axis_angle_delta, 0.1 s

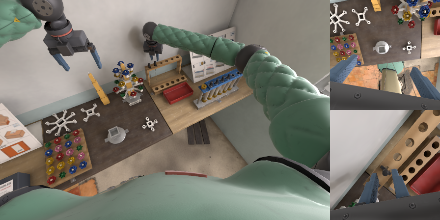R 918 -29 218, 20 -5 -98, -27 -96 0, 28. L 588 253 471, 0 0 -100, 0 -100 0, 110. Base. Camera 135 -5 841, 52 -6 -85, -12 -99 0

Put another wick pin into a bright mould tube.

right position: 0.0 0.0 -0.4
left position: 0.0 0.0 0.0
